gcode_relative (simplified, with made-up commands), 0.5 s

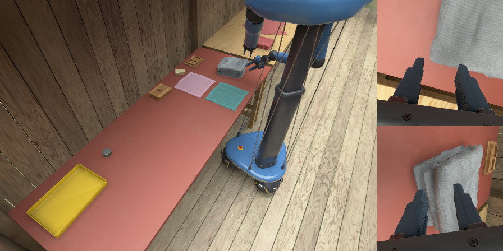R 392 22 920, 49 58 -65, 37 54 76, 38. L 546 -34 947, 3 3 -100, 60 80 4, 45. Base. Camera -1140 914 2055, 67 -16 -73, -26 -96 -3

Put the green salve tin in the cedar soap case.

T1 G91 G1 X-3.2 Y-7.1 Z6.5 A-0.9 B-0.1 C-0.2 S38.2
T2 G91 G1 X-0.1 Y2.9 Z7.9 A0.6 B-0.6 C0.5 S45.1
